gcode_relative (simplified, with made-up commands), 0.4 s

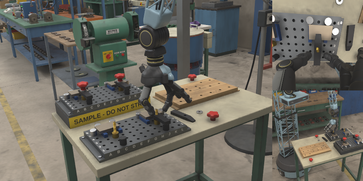R 595 304 93, -1 -3 -100, -36 -93 3, 36, tips 0 -31 175, 30 121 160, 0 29 178, -30 121 160. Camera -29 1169 570, 60 -72 -35, -78 -63 -6

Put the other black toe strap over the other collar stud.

G91 G1 X0.0 Y-0.4 Z29.3 A1.3 B-0.7 C0.0 S35.9
M100 (ring) 0.0 0.9 -0.7
